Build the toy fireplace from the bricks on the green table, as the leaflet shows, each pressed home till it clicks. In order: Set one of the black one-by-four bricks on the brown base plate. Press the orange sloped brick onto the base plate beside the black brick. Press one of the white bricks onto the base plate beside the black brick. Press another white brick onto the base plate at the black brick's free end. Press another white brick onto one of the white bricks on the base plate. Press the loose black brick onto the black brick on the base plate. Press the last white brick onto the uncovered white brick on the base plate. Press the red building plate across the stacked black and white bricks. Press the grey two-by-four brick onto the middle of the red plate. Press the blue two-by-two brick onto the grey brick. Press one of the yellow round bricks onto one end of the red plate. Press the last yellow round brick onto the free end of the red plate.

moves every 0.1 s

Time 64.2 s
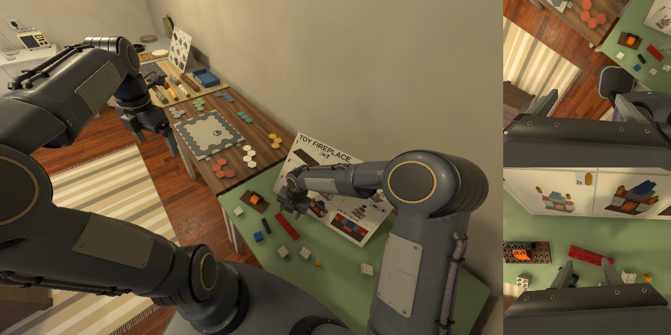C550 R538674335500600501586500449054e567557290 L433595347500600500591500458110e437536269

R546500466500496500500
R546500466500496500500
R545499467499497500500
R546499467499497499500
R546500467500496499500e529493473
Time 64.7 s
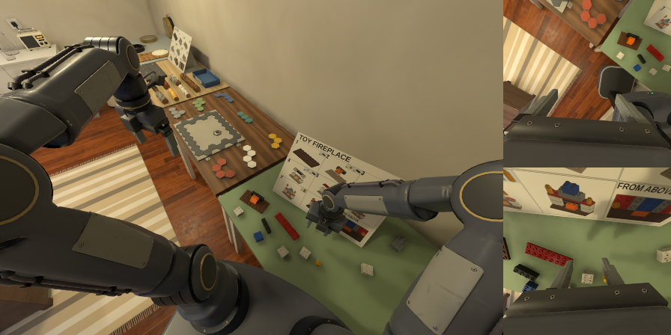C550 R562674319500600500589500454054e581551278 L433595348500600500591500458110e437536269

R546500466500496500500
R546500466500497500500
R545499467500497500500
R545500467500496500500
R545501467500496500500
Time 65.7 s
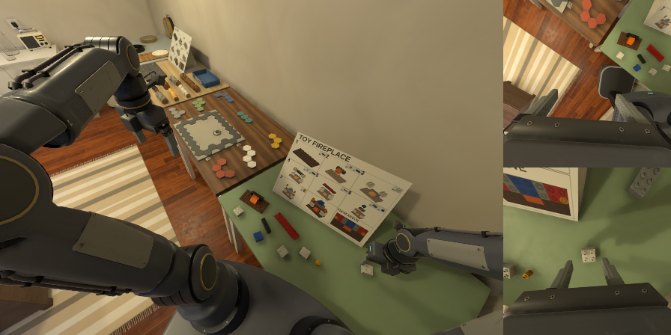C550 R601678291500600500593500464054e602551256 L433595348500600500591500458110e437536270

hold
hold
hold
R500500499
R500506499
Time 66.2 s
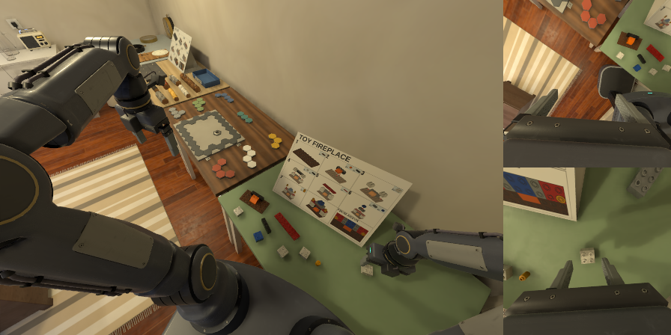C550 R602680291500600501594500465054e602551256 L433595348500600500591500458110e437536270

R501515499500499500500
R501522499
R501523499
R500517499500500500460
R500508499500500500460
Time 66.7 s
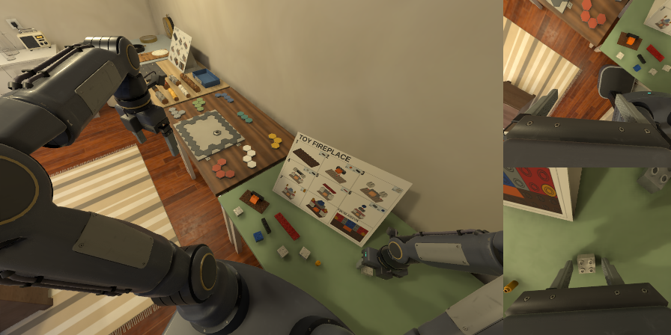C550 R603690291500600500594500465054e605557265 L433595348500600500591500458110e437536269

R499502499500500500460
R500500499
R500500499500500500460
R500500499500500500469
hold
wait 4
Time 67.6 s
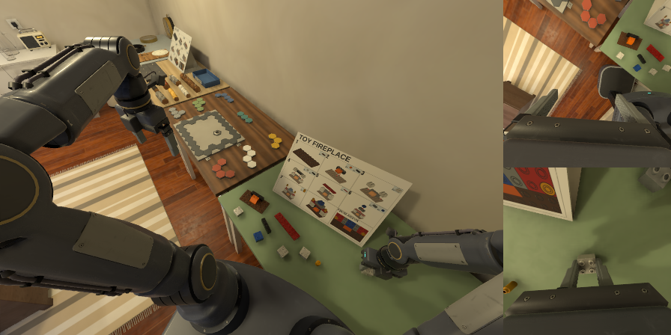C550 R603690291500600500594500465030e605558265 L433595348500600500591500458110e437536270

R497490501
R492481505500499500500
R478480515500492500500
R464486526500485500500
R456492534500481500500
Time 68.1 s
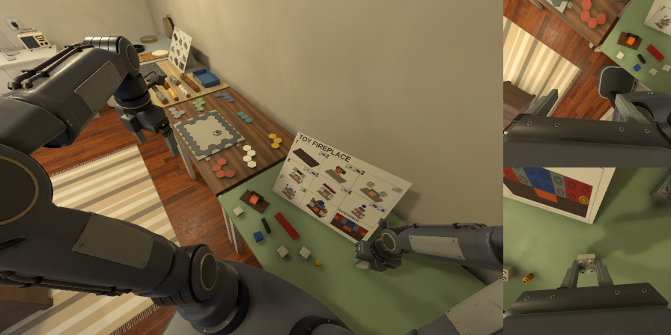C550 R595684297500600500597500475030e600554265 L433595348500600500591500458110e437536270

R453495535501481500500e483504525
R454496534501481500500
R454496533500481500500
R454496534500480500500
R454496534500480500500
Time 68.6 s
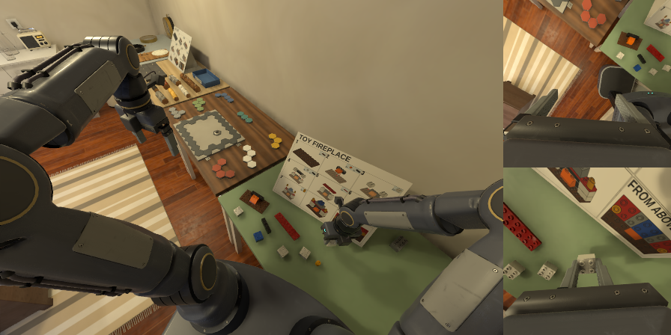C550 R571681315500600500600500510030e591556278 L433595348500600500591500458110e437536269

R454496534500480501500
R455496534501481501500
R455496533501481500500
R453496534501480500500
R454496534500481500500
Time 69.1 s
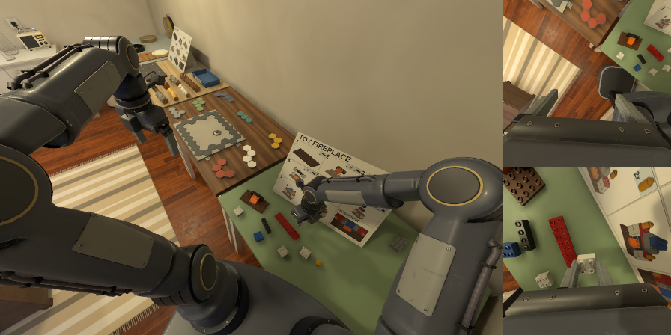C550 R547680332500600500590500544030e580563291 L433595348500600500591500458110e437536269

R455496534500481500500e480522525
R455496534500481500500
R455496534501480501500
R455498533501481501500
R460502529501483500500
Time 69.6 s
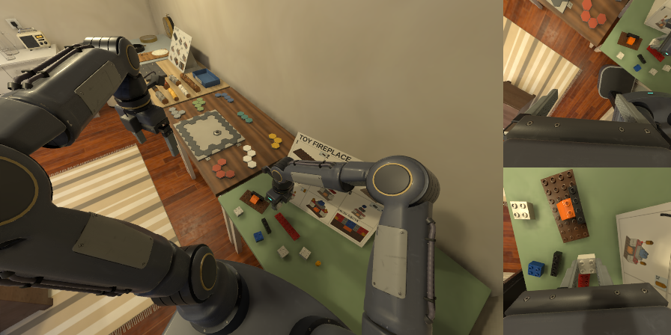C550 R523678350500600500570500572030e568575303 L433595347500600500591500458110e437536269

R470507522501487500500
R484510512501492500500
R494507505501496500500
hold
hold
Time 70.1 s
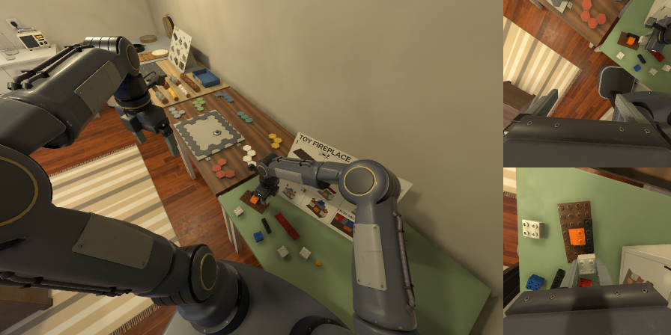C550 R514682357500600500559500581030e560582307 L433595347500600500591500458110e437536269

hold
R501500498
R501502498
R501506499
R501509499
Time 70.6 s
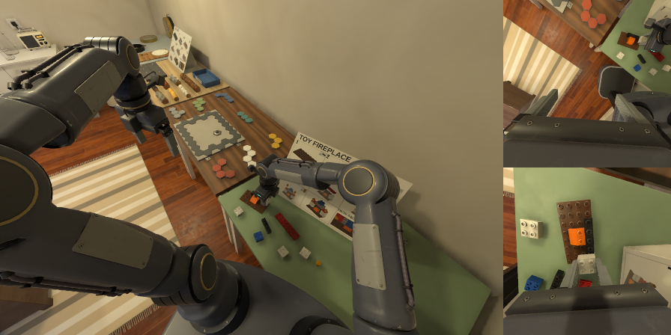C550 R514683356500600500559500581030e560583308 L433595347500600500591500458110e437536269

R501509499
R500507499
R500506499
R500505499
R500505499
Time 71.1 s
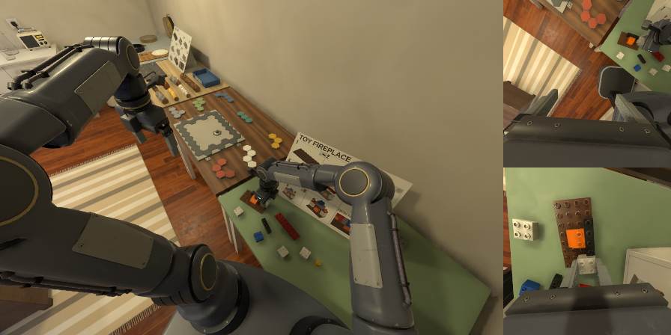C550 R514687356500600500559500581030e560585308 L433595347500600500591500458110e438536269

R500505499
R500506499
R500508499
R500509499
hold
hold
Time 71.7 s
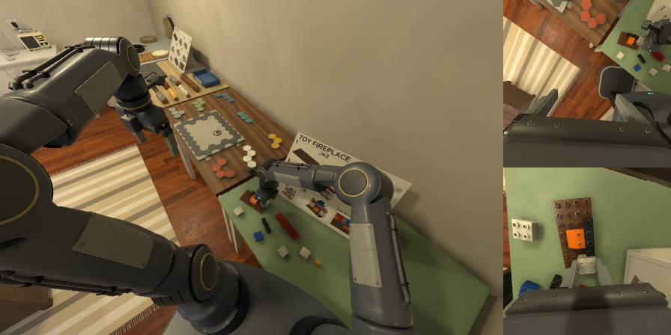C550 R514688357499600501559500581030e560586309 L433595348500600500591500458110e437536270

R500502499
R500497499
R500496499
hold
R501498499
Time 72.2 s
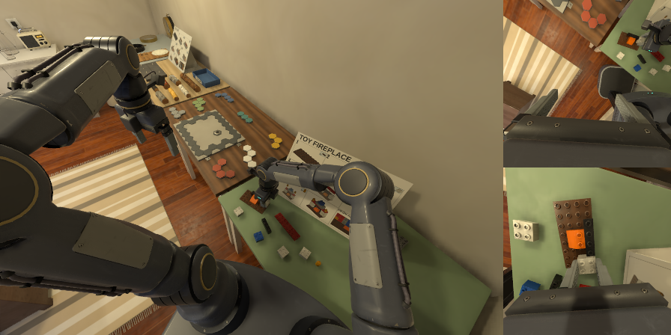C550 R514687357500600500559500581030e559585308 L433595347500600500591500458110e438536269

R501500499
R501503499
R500505499
R500506499
R500507499
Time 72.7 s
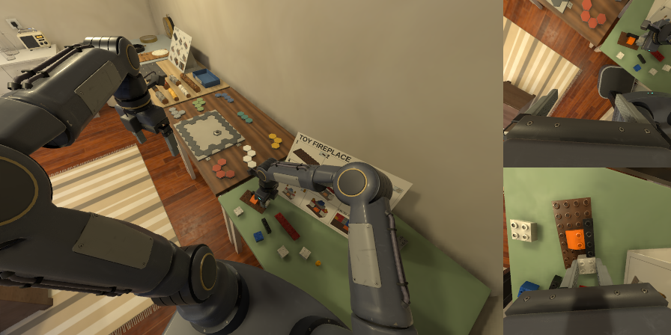C550 R514688357500600501559500581030e559586309 L433595347500600500591500458110e437536269

R500507499
hold
hold
R500502499
R500500499500500501512
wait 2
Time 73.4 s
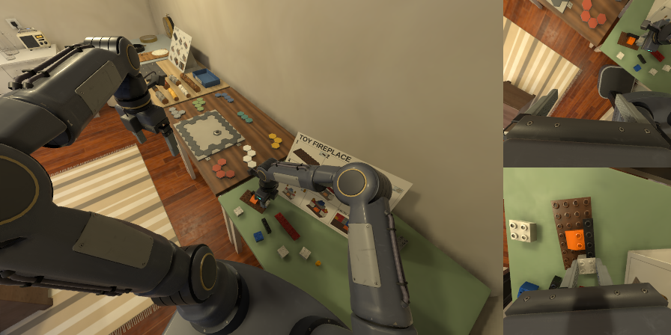C550 R514689357500600500559500581030e559587309 L433595348500600500591500458110e437536269

hold
hold
hold
hold
hold
R501489498
